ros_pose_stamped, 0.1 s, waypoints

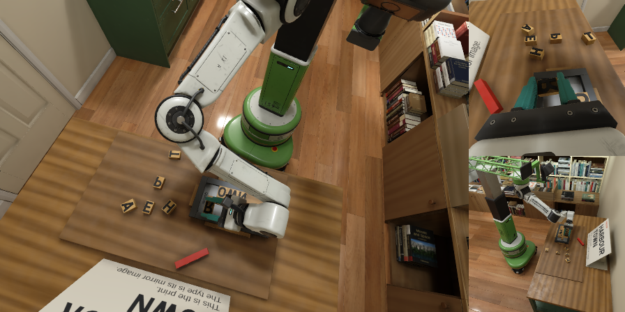R 766 52 88, 15 -80 -58, -95 -27 12, 41. Base. Camera 862 155 794, -38 -16 -91, -49 87 6
pose: {position: {x: 0.7660, y: 0.0518, z: 0.0883}, orientation: {x: 0.725, y: -0.513, z: 0.332, w: 0.318}}
gripper: {position: 0.0408}
base: {forward: 0.0000, left: 0.0000, turn_left: 0.000}

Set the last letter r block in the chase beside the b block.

pose: {position: {x: 0.7464, y: 0.0994, z: 0.0760}, orientation: {x: 0.724, y: -0.516, z: 0.322, w: 0.325}}
gripper: {position: 0.0312}
base: {forward: 0.0003, left: 0.0001, turn_left: 0.000}
